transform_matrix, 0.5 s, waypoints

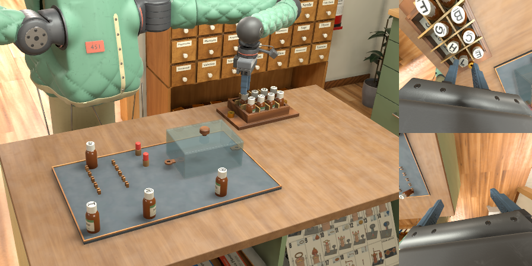R 598 -619 284, 0 0 -100, 0 -100 0, 110. L 552 328 114, 1 0 -100, 63 -78 0, 31. Base. Camera 1794 -727 861, -71 50 -50, 56 83 4
right matrix: 1.000 0.001 -0.002 0.598 0.001 -1.000 0.001 -0.619 -0.002 -0.001 -1.000 0.284; gripper: 0.110
left matrix: 0.779 0.627 0.006 0.552 0.627 -0.779 0.002 0.328 0.006 0.002 -1.000 0.114; gripper: 0.031
base: 0.000 0.000 0.000

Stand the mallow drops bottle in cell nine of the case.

right matrix: 1.000 0.001 -0.003 0.598 0.001 -1.000 0.000 -0.619 -0.003 0.000 -1.000 0.283
left matrix: 0.779 0.627 0.005 0.598 0.627 -0.779 0.003 0.247 0.006 0.001 -1.000 0.153; gripper: 0.040
